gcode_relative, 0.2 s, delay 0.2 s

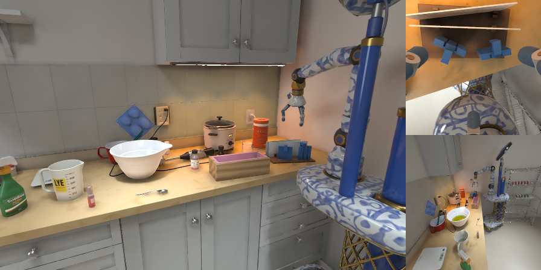R 399 -34 253, 14 -16 -98, -72 -69 1, 109, tips 0 -63 147, 54 31 147, -54 31 147. Base. Camera -538 938 497, 89 -38 -25, -39 -92 -1

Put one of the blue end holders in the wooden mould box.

G91 G1 X1.7 Y-18.7 Z-8.6 A1.8 B2.3 C1.9 S87.4
M100 (thumb) 0.0 9.6 0.0
M100 (index) -7.9 -4.7 0.0
M100 (middle) 7.8 -4.8 0.0
